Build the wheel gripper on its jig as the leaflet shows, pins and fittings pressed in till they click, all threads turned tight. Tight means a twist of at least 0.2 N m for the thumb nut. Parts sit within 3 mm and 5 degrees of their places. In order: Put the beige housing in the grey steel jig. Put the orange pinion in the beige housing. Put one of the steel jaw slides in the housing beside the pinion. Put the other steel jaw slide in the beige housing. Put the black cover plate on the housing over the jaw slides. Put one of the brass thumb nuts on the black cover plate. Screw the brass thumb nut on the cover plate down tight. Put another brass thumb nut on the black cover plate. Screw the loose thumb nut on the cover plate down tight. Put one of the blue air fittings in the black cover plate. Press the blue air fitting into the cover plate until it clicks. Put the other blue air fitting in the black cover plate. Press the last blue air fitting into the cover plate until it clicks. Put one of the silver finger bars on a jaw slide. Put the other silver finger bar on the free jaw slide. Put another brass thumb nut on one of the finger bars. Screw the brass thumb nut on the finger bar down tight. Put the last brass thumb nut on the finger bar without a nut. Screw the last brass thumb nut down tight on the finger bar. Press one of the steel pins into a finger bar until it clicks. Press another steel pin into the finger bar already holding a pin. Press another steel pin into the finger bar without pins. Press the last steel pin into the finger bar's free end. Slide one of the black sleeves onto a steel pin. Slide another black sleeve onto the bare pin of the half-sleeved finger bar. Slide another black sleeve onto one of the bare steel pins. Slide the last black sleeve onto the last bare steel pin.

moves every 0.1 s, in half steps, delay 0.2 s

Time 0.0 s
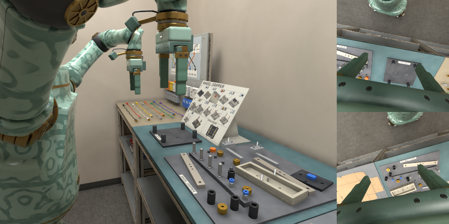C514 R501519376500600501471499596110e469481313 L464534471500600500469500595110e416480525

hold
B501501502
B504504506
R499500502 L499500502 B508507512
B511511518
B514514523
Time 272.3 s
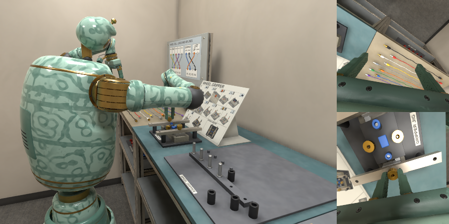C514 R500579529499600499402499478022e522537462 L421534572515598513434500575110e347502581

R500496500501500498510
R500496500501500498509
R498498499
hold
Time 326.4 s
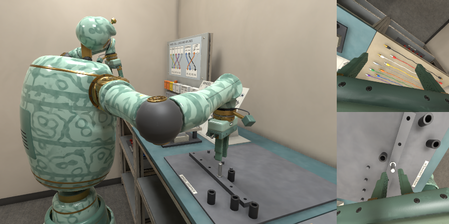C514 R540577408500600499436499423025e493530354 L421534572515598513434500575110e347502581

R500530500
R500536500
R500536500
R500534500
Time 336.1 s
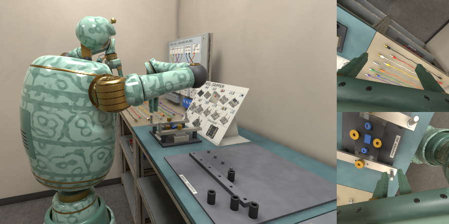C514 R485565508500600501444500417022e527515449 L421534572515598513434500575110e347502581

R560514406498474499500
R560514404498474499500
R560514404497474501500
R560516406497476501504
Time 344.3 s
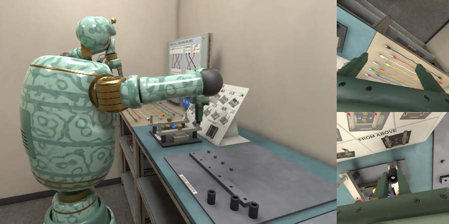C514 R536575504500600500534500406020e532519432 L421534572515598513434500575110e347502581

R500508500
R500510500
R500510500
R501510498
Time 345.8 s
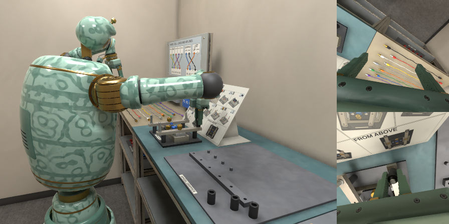C514 R536579504500600500534500406029e532521432 L421534572515598513434500575110e347502581

R498498499
R498494499
R498476499
R499458496
R498444474
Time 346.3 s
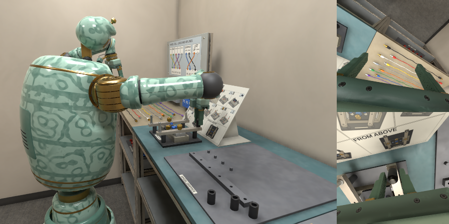C514 R536577504500600500534500406031e532520432 L421534572515598513434500575110e347502581

R496444448
R495468418
R492496399500500500500
R493510391
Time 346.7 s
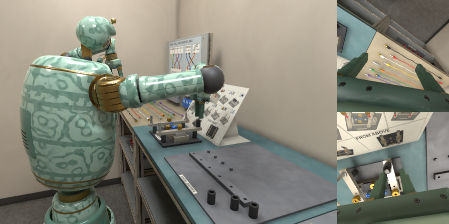C514 R536567496500600500534500406031e532515422 L421534572515598513434500575110e347502581

R492512388
R492512388
R492512388
R493514391
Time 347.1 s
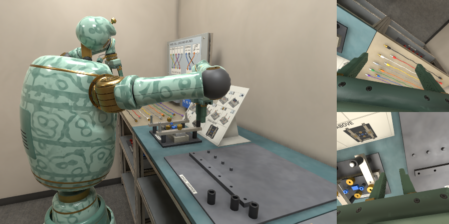C514 R534569473500600501534500406031e529518398 L421534572515598513434500575110e347502581

R491514390
R492512388
R492512388
R491514390
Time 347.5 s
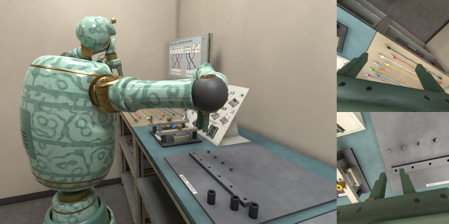C514 R532571450500600500534500406031e518524376 L421534572515598513434500575110e347502581

R493514391
R493512391
R491512390
R492514388e408530445
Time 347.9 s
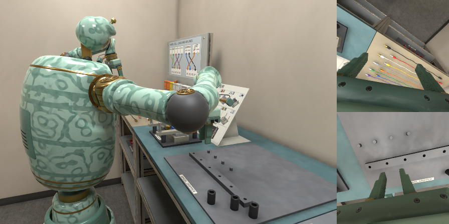C514 R531574426500600500534500406031e501530359 L421534572515598513434500575110e347502581

R494514389
R493512391
R493512391
R494514393
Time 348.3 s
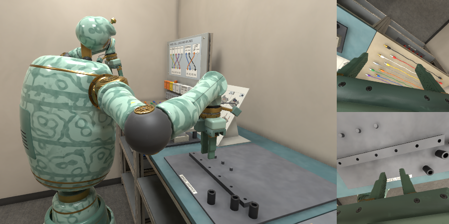C514 R529576403500600500534500406031e481535348 L421534572515598513434500575110e347502581

R494518401e430498484
R496528434e452508491
R498534466e476510496
R500524487e492508499
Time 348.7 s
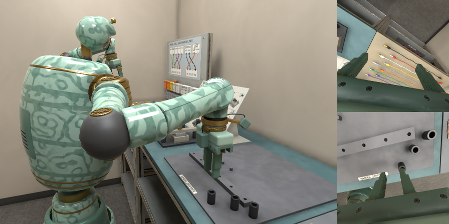C514 R528580382500600500534500406031e466535345 L421534572515598513434500575110e347502581

hold
hold
hold
R500512500
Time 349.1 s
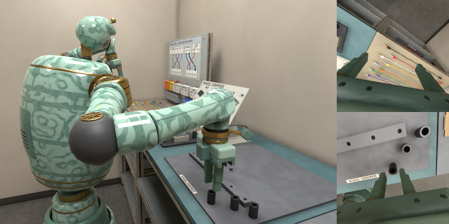C514 R528584379500600499534499406031e465536345 L421534572515598513434500575110e347502581

R500526500
R499532497
R499530497
R500526500
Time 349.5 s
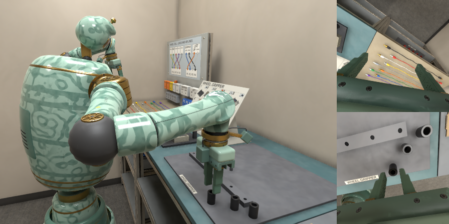C514 R528588379500600499534499406031e465537345 L421534572515598513434500575110e347502581

R499522502
R500514500
hold
hold
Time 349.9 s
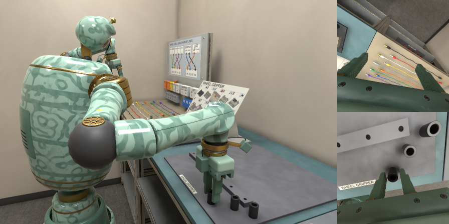C514 R527593379500600499534499406031e465539345 L421534572515598513434500575110e347502581

R497500501500500500469
hold
hold
hold
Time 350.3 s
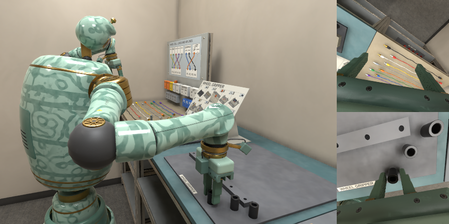C514 R527594379500600499534499406019e465539345 L421534572515598513434500575110e347502581

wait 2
R500478500e502500501
R502458507e510492501
R502450532e523486501
R502454559e542486505
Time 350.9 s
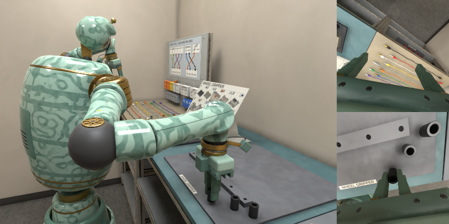C514 R528588381500600499534499406019e465538345 L421534572515598513434500575110e347502581

R505464583e561496511
R506474599
R505480602
R505480602
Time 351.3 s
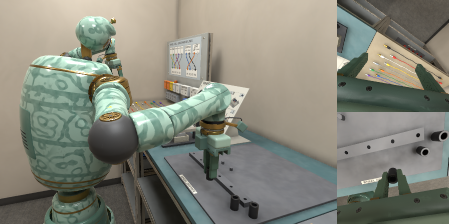C514 R529581397500600499534499406019e478536347 L421534572515598513434500575110e347502581

R503480604
R501480603
R492478603
R484478602
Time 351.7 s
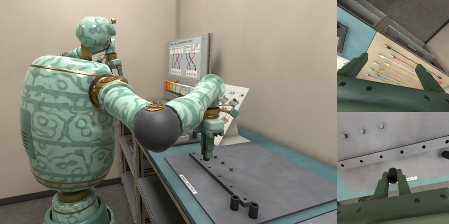C514 R530577419500600499534499406019e497532356 L421534572515598513434500575110e347502581

R477478600
R469478597
R459478594e564460575
R452478592e558456582
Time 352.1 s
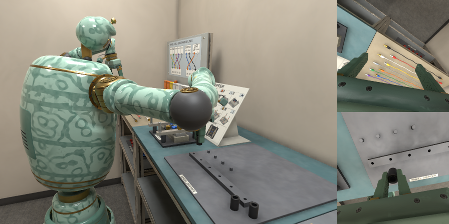C514 R525573441500600499534499406019e514525371 L421534572515598513434500575110e347502581

R445478587
R440480584
R433478579
R429478576
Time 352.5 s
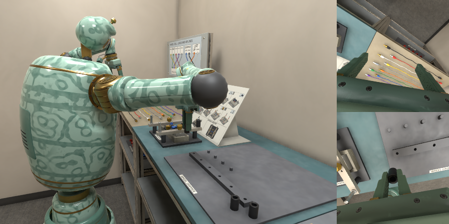C514 R514568460500600499534499406019e525517389 L421534572515598513434500575110e347502581

R428480576
R426482575
R428482574e508474607
R434488567
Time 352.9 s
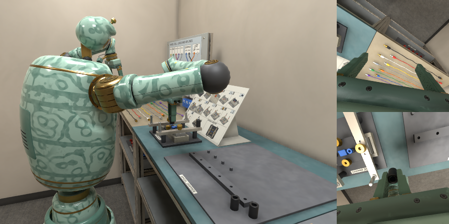C514 R499564476500600499534499406019e531512412 L421534572515598513434500575110e347502581

R456506545
R478524522
R493522508
hold
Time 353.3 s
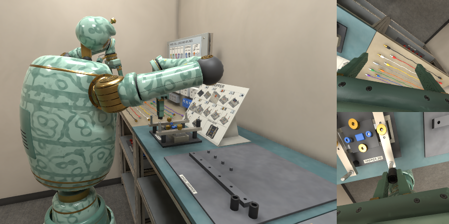C514 R489565487500600500534500406019e531510428 L421534572515598513434500575110e347502581

hold
hold
hold
R501504498
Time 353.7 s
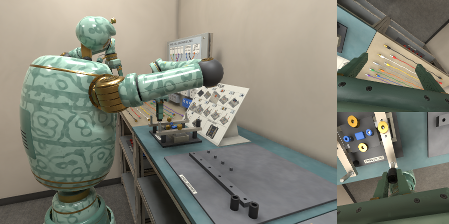C514 R489566487499600500534500406019e531511428 L421534572515598513434500575110e347502581

R499508497
R498510499
R500510500
R500510500
R498510499
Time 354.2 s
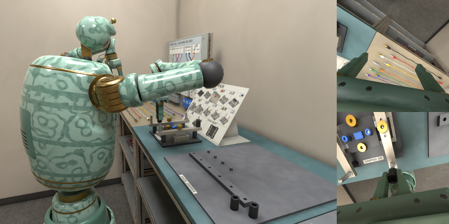C514 R488568487499600500534500406019e531512429 L421534572515598513434500575110e347502581

R498510499
R500510500
R500510500
R500510500
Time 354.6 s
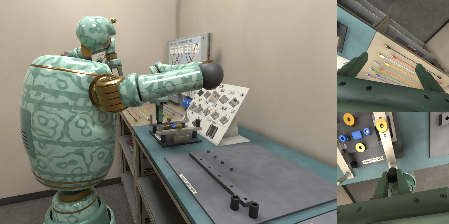C514 R488570487499600500534500406019e531513429 L421534572515598513434500575110e347502581

R501510498
R500510500
R500510500
R498510499
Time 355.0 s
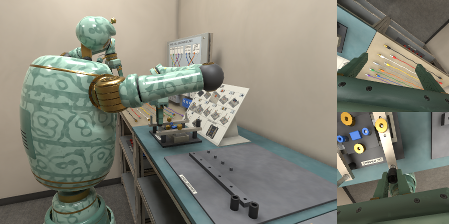C514 R489573487500600500534500406019e532515429 L421534572515598513434500575110e347502581

R498510499
R500510500
R500510500
R500510500
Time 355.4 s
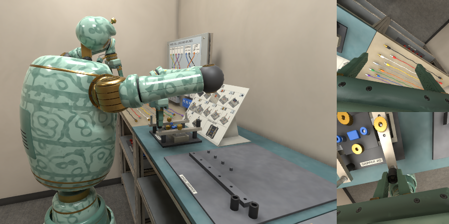C514 R489575487500600500534500406019e532516429 L421534572515598513434500575110e347502581

R500510500
R500510500
R500510500
R498508499
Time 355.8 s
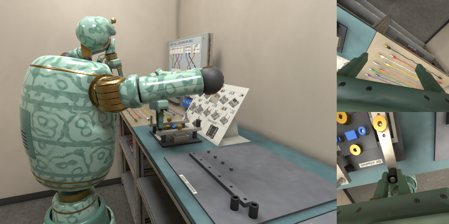C514 R489577487499600500534500406019e532518429 L421534572515598513434500575110e347502581

R500500500
hold
hold
hold
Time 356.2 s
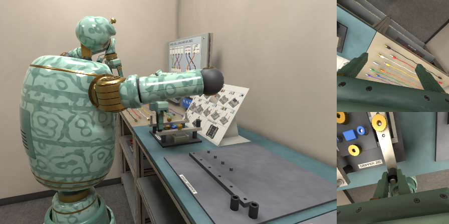C514 R489578487500600500534500406019e532518430 L421534572515598513434500575110e347502581

hold
hold
R500500500500500500511
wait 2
R499484497
R499462497
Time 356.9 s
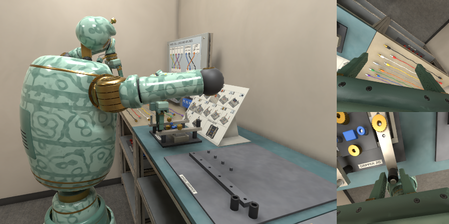C514 R489578487500600500534500406030e532518430 L421534572515598513434500575110e347502581

R512446489
R532442472
R555458453
R575486438
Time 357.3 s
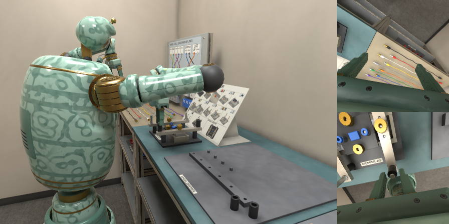C514 R491570485500600500534500406030e532513424 L421534572515598513434500575110e347502581

R578506426
R574512419501500498503
R564514411
R556514404498500499500
